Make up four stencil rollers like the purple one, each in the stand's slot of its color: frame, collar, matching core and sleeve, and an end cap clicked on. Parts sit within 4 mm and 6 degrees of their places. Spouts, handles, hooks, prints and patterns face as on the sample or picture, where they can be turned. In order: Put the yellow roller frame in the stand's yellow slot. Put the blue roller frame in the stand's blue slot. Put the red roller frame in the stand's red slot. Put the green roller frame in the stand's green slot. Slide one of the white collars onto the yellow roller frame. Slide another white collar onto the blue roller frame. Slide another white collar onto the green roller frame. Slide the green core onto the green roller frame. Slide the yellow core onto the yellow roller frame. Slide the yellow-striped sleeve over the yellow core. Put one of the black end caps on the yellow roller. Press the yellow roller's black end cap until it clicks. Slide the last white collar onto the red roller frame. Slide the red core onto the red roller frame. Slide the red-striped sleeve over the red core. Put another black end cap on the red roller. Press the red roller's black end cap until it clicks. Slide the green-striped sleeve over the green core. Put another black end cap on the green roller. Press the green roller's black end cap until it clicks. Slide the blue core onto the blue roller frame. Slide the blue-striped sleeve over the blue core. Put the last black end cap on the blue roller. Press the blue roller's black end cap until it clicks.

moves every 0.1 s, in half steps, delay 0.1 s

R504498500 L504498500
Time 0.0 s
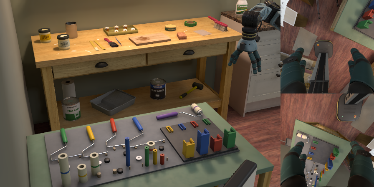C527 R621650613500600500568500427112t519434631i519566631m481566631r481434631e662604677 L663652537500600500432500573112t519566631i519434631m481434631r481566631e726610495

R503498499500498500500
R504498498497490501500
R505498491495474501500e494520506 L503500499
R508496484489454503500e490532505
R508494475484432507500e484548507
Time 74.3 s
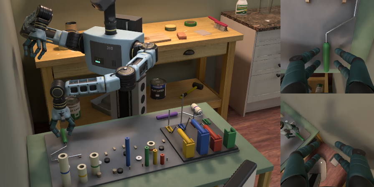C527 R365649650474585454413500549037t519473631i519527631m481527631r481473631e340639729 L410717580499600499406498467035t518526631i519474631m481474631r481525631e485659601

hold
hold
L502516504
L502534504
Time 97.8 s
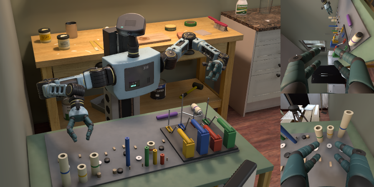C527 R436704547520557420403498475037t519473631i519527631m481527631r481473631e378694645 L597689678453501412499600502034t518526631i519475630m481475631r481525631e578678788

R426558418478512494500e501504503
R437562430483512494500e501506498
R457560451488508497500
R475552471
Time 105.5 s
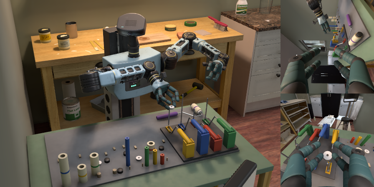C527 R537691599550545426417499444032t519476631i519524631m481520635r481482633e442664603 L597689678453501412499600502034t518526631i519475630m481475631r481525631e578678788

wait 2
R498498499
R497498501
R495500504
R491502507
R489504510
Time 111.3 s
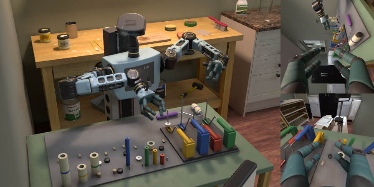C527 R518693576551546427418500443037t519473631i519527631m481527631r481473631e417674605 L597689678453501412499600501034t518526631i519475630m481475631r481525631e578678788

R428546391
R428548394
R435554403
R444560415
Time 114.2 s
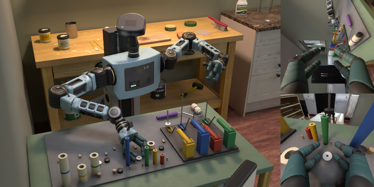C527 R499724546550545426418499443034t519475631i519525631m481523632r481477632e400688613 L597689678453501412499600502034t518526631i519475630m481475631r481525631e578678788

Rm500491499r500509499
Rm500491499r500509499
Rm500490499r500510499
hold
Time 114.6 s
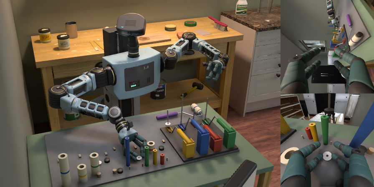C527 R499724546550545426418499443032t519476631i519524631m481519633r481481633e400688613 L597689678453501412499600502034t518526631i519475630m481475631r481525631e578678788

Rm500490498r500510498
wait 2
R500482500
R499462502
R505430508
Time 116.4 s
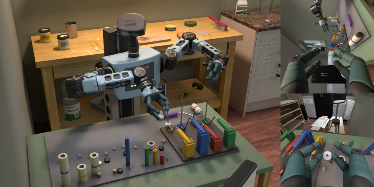C527 R525687577544545422413500451032t519476631i519524631m481518634r481482634e427670603 L597689678453501412499600502034t518526631i519475630m481475631r481525631e578678788

R576436595500508500500
R576438595500506500500
R575442592500506500500
R570454589501506498500
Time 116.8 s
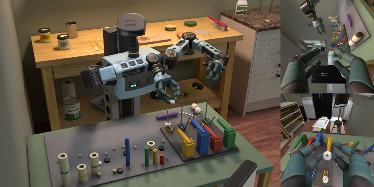C527 R538677592540545420411500455032t519476631i519524631m481518634r481482634e447659605 L597690678453501412499600501034t518526631i519475630m481475631r481525631e578678788

R564472580501506498500
R547498558
R526518534498502499500
R510520515
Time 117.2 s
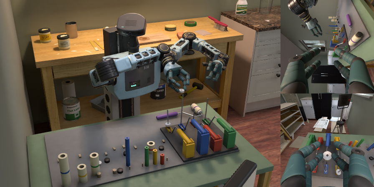C527 R550671606537546419409500458032t519476631i519524631m481518634r481482634e463654612 L597690678453501412499600501034t518526631i519475630m481475631r481525631e578678788

hold
hold
hold
hold
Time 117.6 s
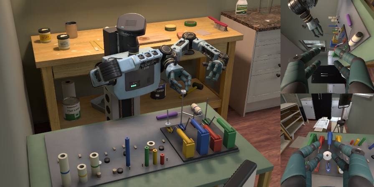C527 R551674608537545419409500459032t519476631i519524631m481518634r481482634e465654613 L597689678453501412499600501034t518526631i519475630m481475631r481525631e578678788

R497502501
R495506501
R495510501502500501500
R495510501
R497510501
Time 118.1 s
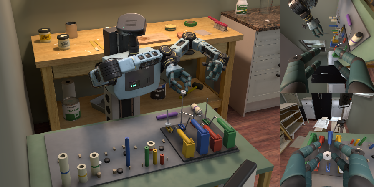C527 R551675608537545419409500458032t519476631i519524631m481518634r481482634e465654612 L597689678453501412499600501034t518526631i519475630m481475631r481525631e578678788

R497510501
R497508501
hold
hold
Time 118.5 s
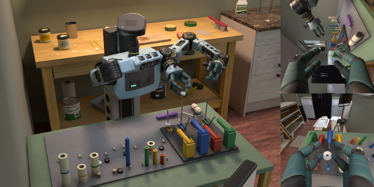C527 R551677608537546419409500459032t519476631i519524631m481518634r481482634e465655612 L597689678453501412499600501034t518526631i519475630m481475631r481525631e578678788

R497500501
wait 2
R497512501
R497524501
R496544500
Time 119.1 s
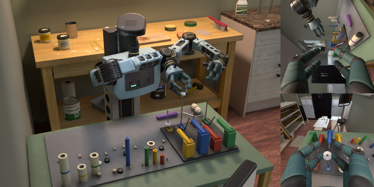C527 R551678608537546419409500459032t519476631i519524631m481518634r481482634e465655612 L597689678453501412499600501034t518526631i519475630m481475631r481525631e578678788

R496556500
R495564501
R495568501
R495570501
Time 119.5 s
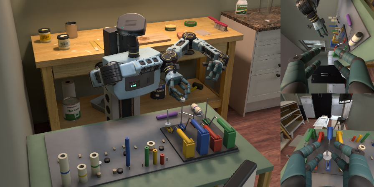C527 R551686608537546419409500459032t519476631i519524631m481518634r481482634e466658611 L597689678453501412499600501034t518526631i519475630m481475631r481525631e578678788

R496570500
R496570500
R496570500
R496570500498500499500
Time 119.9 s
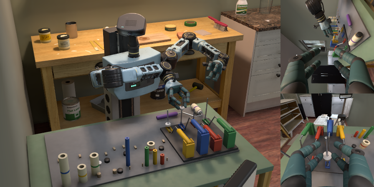C527 R550697607537546419409500459032t519476631i519524631m481518634r481482634e468663609 L597689678453501412499600501034t518526631i519475630m481475631r481525631e578678788

R497568501
R497564501
R496558500
R495546501
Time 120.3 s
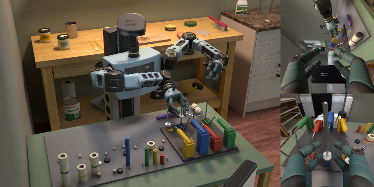C527 R550709607537545419409500459032t519476631i519524631m481518634r481482634e470668608 L597689678453501412499600501034t518526631i519475630m481475631r481525631e578678788

R497532501
R497518501
hold
hold
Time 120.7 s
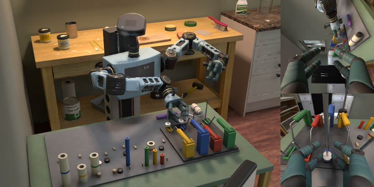C527 R550716607537545419409500459032t519476631i519524631m481518634r481482634e471670607 L597689678453501412499600501034t518526631i519475630m481475631r481525631e578678788

R497500501
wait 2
R497498501m500495499r500505499
R497496501m500501500r500500501
R497492501t500498500i500502500m500502500r500498500
R497484501t500495500i500505500m500504499r500496499
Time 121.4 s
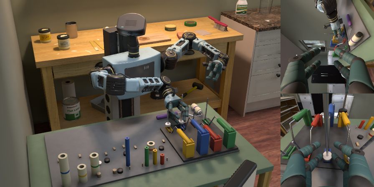C527 R550716607537545419409500459032t519476631i519524631m481519634r481481634e471671607 L597689678453501412499600501034t518526631i519475630m481475631r481525631e578678788

R497468501t500494500i500506500m500510498r500490498
R497450501t500499500i500502500r500490497
R497422501i500499500m500506498r500494498
R497394501m500501498r500499498
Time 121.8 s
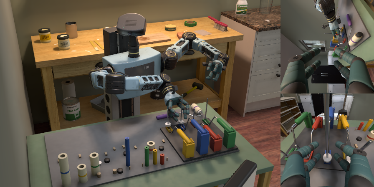C527 R550712607537545419409500458041t519471631i519528631m481527633r481473633e470669608 L597689678453501412499600501034t518526631i519475630m481475631r481525631e578678788

R497372501i500499500m500499499
R497360501r500502499
R497356501m500499500r500501500e478440522
R495356497
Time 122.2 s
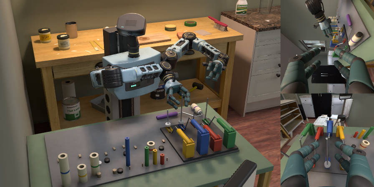C527 R550693607537545419409500459038t519473631i519527631m481528631r481472631e467661609 L597689678453501412499600501034t518526631i519475630m481475631r481525631e578678788

R478370487
R456390472
R427438451
R404482435
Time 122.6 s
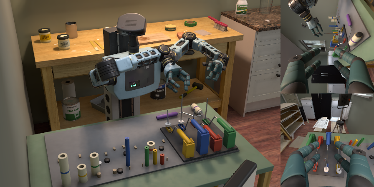C527 R548671606537545419409500458038t519473631i519527631m481527631r481473631e461653612 L597690678453501412499600501034t518526631i519475630m481475631r481525631e578678788

R389518424
R384536421
R384542421
R385544424
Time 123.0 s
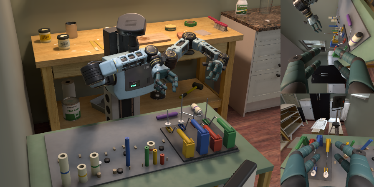C527 R531670594538545419409500458038t519473631i519527631m481527631r481473631e442657606 L597689678453501412499600501034t518526631i519475630m481475631r481525631e578678788

R386546425
R385546424502500501500
R386548422
R386548422
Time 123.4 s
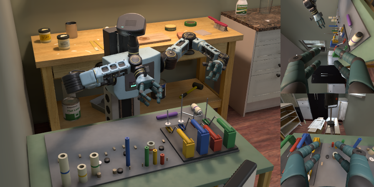C527 R513678581538545419409500458038t519473631i519527631m481527631r481473631e420668606 L597689678453501412499600501034t518526631i519475630m481475631r481525631e578678788

R386546422
R385546424
R385546424
R385546424
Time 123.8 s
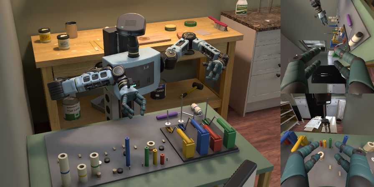C527 R494686568538545419409500458038t519473631i519527631m481527631r481473631e400680614 L597689678453501412499600501034t518526631i519475630m481475631r481525631e578678788

R386546425
R388546423
R386546425
R385546424e464530560 Le500498500
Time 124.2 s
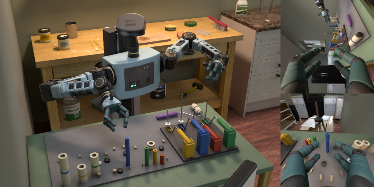C527 R476694555538546419409500458038t519473631i519527631m481527631r481473631e387688627 L597689678453501412499600501034t518526631i519475630m481475631r481525631e578678788

R385546424e471528552
R388546423
R393550426
R400554433
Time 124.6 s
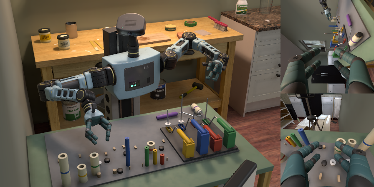C527 R458701542538545419409500458038t519473631i519527631m481527631r481473631e381692636 L597689678453501412499600502034t518526631i519475630m481475631r481525631e578678788

R415560444
R431566456
R454564472
R474554485
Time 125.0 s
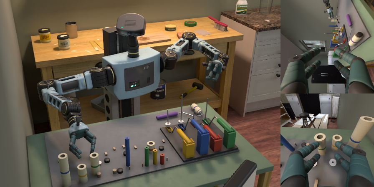C527 R443711532538545419409500458038t519473631i519527631m481527631r481473631e380693639 L597689678453501412499600502034t518526631i519475630m481475631r481525631e578678788

R490536497
R497518501
hold
hold
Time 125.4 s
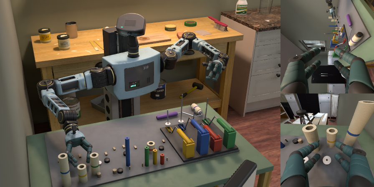C527 R440719530538545419409500458038t519473631i519527631m481527631r481473631e380693640 L597689678453501412499600502034t518526631i519475630m481475631r481525631e578678788

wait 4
R502498501
hold
hold
hold
R500510504
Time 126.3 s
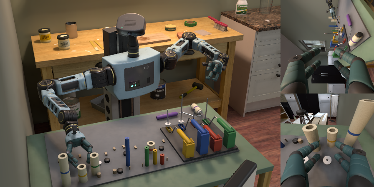C527 R440719530537545419409500458038t519473631i519527631m481527631r481473631e380693640 L597689678453501412499600502034t518526631i519475630m481475631r481525631e578678788

R499522506500502500500
R499530506e501512503
R500528504e499506502
R499518502e500504500
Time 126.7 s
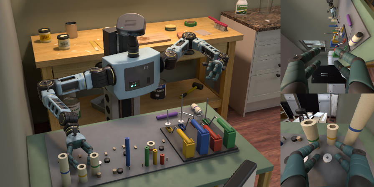C527 R440722530537545419409500459038t519473631i519527631m481527631r481473631e380693640 L597689678453501412499600502034t518526631i519475630m481475631r481525631e578678788

Re500500500
R499502502
hold
hold
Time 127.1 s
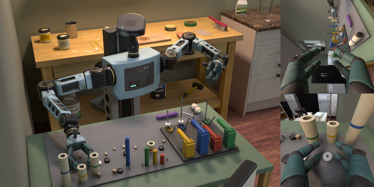C527 R440724530537545419409500459038t519473631i519527631m481527631r481473631e380694640 L597689678453501412499600502034t518526631i519475630m481475631r481525631e578678788

Rt500503500i500497500m500493500r500507500
Rm500494501r500506501
Rm500493501r500506501
Rm500493501r500507501
Rm500492500r500508500
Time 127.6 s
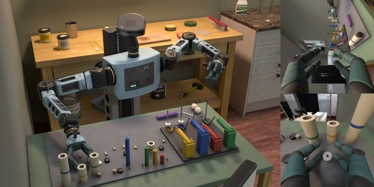C527 R440724530537545419409500459033t519476631i519524631m481522632r481478632e380694640 L597689678453501412499600502034t518526631i519475630m481475631r481525631e578678788

Rm500491499r500509499
Rm500490499r500510499
Rm500490498r500510498
hold
Rm500490497
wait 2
R500480500
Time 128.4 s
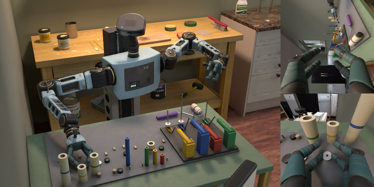C527 R440724530537545419409500459032t519476631i519524631m481518634r481481634e380694640 L597689678453501412499600502034t518526631i519475630m481475631r481525631e578678788

R502458501
R509426505
R520402514
R545398530
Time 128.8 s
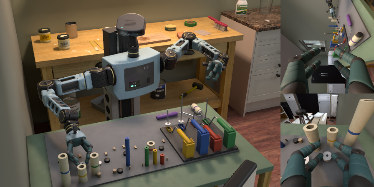C527 R440717530537546419409500459032t519476631i519524631m481518634r481481634e380693640 L597689678453501412499600502034t518526631i519475630m481475631r481525631e578678788

R572408548
R596428562
R609444570
R613454572
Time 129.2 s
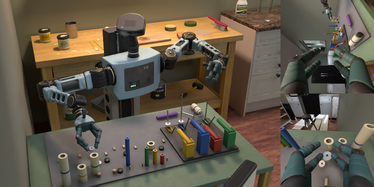C527 R452702538537546419409500459032t519476631i519524631m481518634r481481634e380692638 L597689678453501412499600501034t518526631i519475630m481475631r481525631e578678788

R616458572
R617460573
R616460574
R616460574
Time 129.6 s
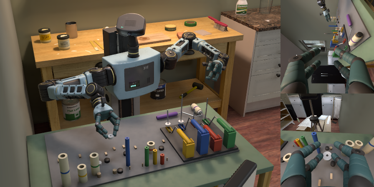C527 R472696550536546419409500459032t519476631i519524631m481518634r481481634e385689630 L597689678453501412499600502034t518526631i519475630m481475631r481525631e578678788

R616460574e568456426
R616460574
R616458574
R614460575
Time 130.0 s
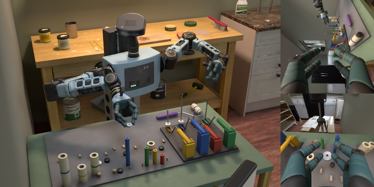C527 R491689562537545419409500459032t519476631i519524631m481518634r481481634e395683618 L597689678453501412499600501034t518526631i519475630m481475631r481525631e578678788

R616460574500498500500
R616460574e620436451
R615460576
R615462576
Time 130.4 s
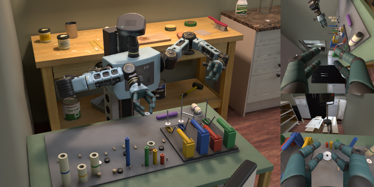C527 R510683574537546419409500459032t519476631i519524631m481518634r481481634e413673607 L597689678453501412499600502034t518526631i519475630m481475631r481525631e578678788

R615464576
R616468574
R617472577
R617478577
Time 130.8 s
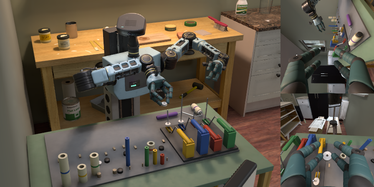C527 R530677586536546419409500459032t519476631i519524631m481518634r481481634e436663604 L597689678453501412499600502034t518526631i519475630m481475631r481525631e578678788

R617484577
R617490577
R617494577
R619500578
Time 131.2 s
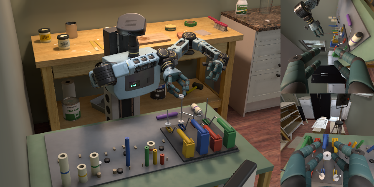C527 R550674599536546419409500459032t519476631i519524631m481518634r481481634e459658608 L597690678453501412499600502034t518526631i519475630m481475631r481525631e578678788

R618504576
R615512573
R608520569
R594536561
